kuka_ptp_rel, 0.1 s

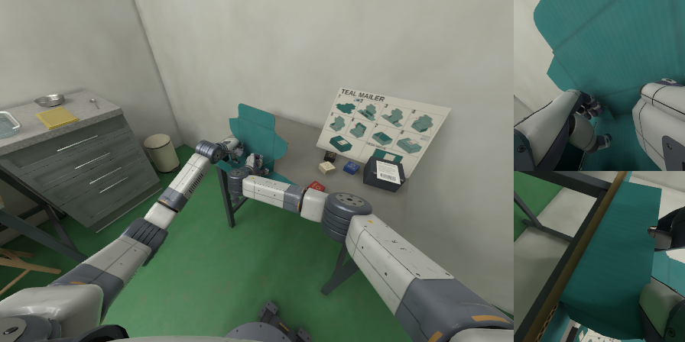R joints 64 -5 -89 62 -7 -82 20, 687 31 837, 53 -75 -38, 81 58 -1, 0, tips 17 36 106, 20 50 107, 6 46 62, -10 43 56, -22 41 51. L joints 41 20 -27 78 27 -49 19, 745 160 842, 34 -22 -91, -92 10 -37, 43, tips 15 -17 125, 21 -74 125, 4 -76 125, -12 -76 122, -28 -78 109. Torso joints 625. Base. Head 6 44. Camera 127 9 1341, 72 8 -69, 11 -99 0

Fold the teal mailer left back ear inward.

L: PTP_REL {A1 0.76, A2 1.37, A3 -0.11, A4 0.17, A5 2.46, A6 -1.14, A7 -2.05}
L: GRIP(43.1)
L: SET_index({index_x 0.9, index_y -0.8, index_z 0.0})
